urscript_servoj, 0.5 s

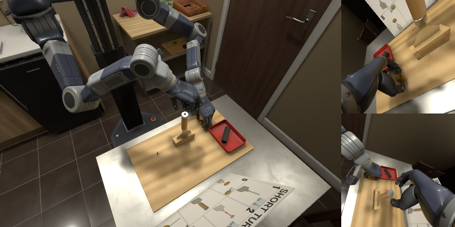R joints -7 62 -40 71 -134 83 172, 532 123 1063, 0 0 -100, 49 87 0, 44, tips 15 17 125, 24 76 126, 6 76 126, -10 40 65, -21 39 60. L joints 72 52 -108 95 24 -49 45, 494 257 831, 0 0 -100, -100 0 0, 37, tips 15 -21 124, 24 -73 126, 6 -74 125, -10 -41 66, -21 -39 60. Torso joints 643. Base. Camera 858 -103 1521, -56 28 -78, 49 87 -4
servoj([-0.1218, 1.0871, -0.7030, 1.2446, -2.3337, 1.4416, 3.0054]) # right
rq_move(137) # right
set_thumb([0.015, 0.017, 0.125]) # right
set_index([0.024, 0.076, 0.126]) # right
set_middle([0.006, 0.076, 0.126]) # right
set_ring([-0.010, 0.040, 0.065]) # right
set_little([-0.021, 0.039, 0.060]) # right
servoj([1.2567, 0.9076, -1.8812, 1.6516, 0.4228, -0.8625, 0.7802]) # left
rq_move(156) # left
set_thumb([0.015, -0.021, 0.124]) # left
set_index([0.024, -0.073, 0.126]) # left
set_middle([0.006, -0.074, 0.125]) # left
set_ring([-0.010, -0.041, 0.066]) # left
set_little([-0.021, -0.039, 0.060]) # left
set_torso([0.643])
set_base([0.000, 0.000, 0.0000])

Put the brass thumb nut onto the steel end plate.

set_index([0.023, 0.076, 0.125]) # right
set_ring([-0.010, 0.040, 0.066]) # right
set_little([-0.021, 0.039, 0.059]) # right
rq_move(196) # left
set_thumb([0.015, -0.027, 0.124]) # left
set_index([0.024, -0.063, 0.125]) # left
set_middle([0.006, -0.064, 0.125]) # left
set_base([0.000, 0.000, -0.0001])
